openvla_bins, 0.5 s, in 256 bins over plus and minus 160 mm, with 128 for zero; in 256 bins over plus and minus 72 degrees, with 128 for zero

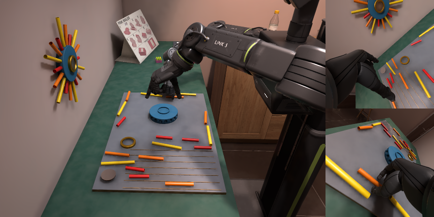R 51 -63 1212, 0 84 55, -3 55 -83, 12, tips 13 22 105, 12 56 106, 5 36 62, -8 33 56, -18 33 50. L 0 -39 729, 0 84 55, 100 1 -2, 60, tips 13 11 103, 13 -88 104, 5 -36 62, -8 -34 56, -18 -32 51. Base. Camera 635, 0 -84 -55

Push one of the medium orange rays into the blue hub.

128 128 128 128 128 128 14 128 133 128 128 124 128 128 128 128 128 128 128 128 128 128 128 128 128 128 128 128 191 128 128 128 128 128 128 128 128 128 128 128 128 128 128 128 128 128 128
